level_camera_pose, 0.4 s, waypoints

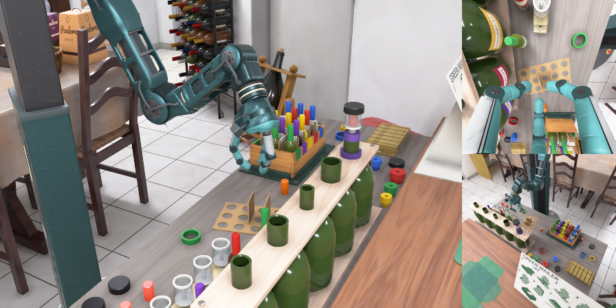R 40 546 1049, 0 100 1, -50 -1 86, 29, tips 0 -23 152, 20 12 152, -19 11 152. Base. Camera 751, -2 44 90, 100 4 0
R510636512500600501450499586029t500500500i500500500m500500500 B500500500

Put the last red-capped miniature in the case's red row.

R499637475499600500472500596029
